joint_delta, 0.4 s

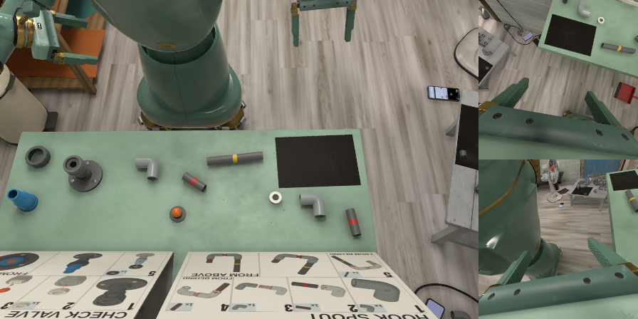R joints 76 42 -19 131 -90 111 -59, 386 -117 169, -31 76 -58, 93 36 -3, 110. L joints 95 123 -40 136 138 -96 -126, 386 446 173, 46 7 -88, 8 -100 -4, 110. Torso joints 83. Base. Camera 1014 284 867, -41 -4 -91, -2 100 -3

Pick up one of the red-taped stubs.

R500500499499500500499500 L499499500500500500500500 B539563501
